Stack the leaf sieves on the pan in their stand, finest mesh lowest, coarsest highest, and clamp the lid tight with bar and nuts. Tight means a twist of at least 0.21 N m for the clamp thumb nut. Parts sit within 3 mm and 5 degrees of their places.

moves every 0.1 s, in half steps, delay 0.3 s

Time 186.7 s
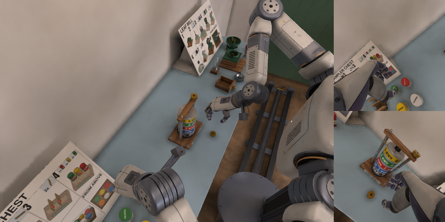C552 R550680372500600500406500535040t515519625i521574625m504575625r487575622l472577609e594594436 L475648293500600500584500446041t515481624i521426625m504425625r487425622l472423610e536623211

R499528492500480500500
R499510498
R500502500
hold
R500500500
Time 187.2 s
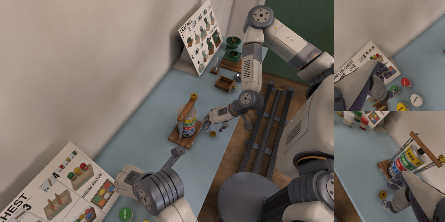C552 R549689366500600500400500509040t515519625i521574625m504575625r487575622l472577609e589602436 L475648293500600500584500446041t515481624i521426625m504425625r487425622l472423610e536623211

hold
R500502500
R500518500e492508497
R500534500
R500538500
R500530500
R500518500
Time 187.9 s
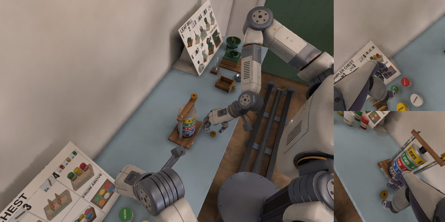C552 R549692366500600500400500509040t515519625i521574625m504575625r487575622l472577609e588603436 L475648293500600500584500446041t515481624i521426625m504425625r487425622l472423610e536623211

R500510500
hold
hold
hold
Rt500513500i500489500m500489500r500488500l500489500
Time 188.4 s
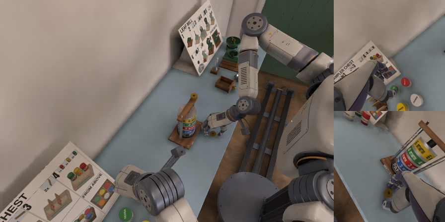C552 R549698366500600500400500509040t515519625i521574625m504575625r487575622l472577609e586609436 L475648293500600500584500446041t515481624i521426625m504425625r487425622l472423610e536623211

hold
Rt500512500i500488500m500488500r500488500l500488500
Rt500502499i500499500m500501500r500497500l500496500
Rt501511496i500496498m500500499
Rt502520493i499492497m501498498
Rt502521492i499489496m501495497
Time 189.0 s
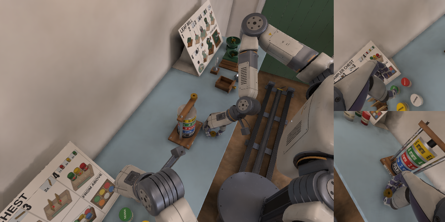C552 R549698366500600500400500509021t515528625i521565626m504565626r487562622l472564610e586609435 L475648293500600500584500446041t515481624i521426625m504425625r487425622l472423610e536623211

Rt501511496i499491497m500495498
Rt501510497
hold
Rm501496499
hold
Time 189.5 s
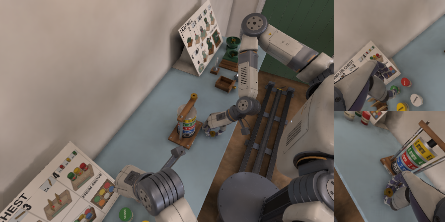C552 R549698366500600500400500509020t515531623i521566625m504567625r487562622l472564610e586609436 L475648293500600500584500446041t515481624i521426625m504425625r487425622l472423610e536623211

hold
R500472500500492500500
R500442500500484500500
R500418500500480500500t502513496
R500404500500476500500
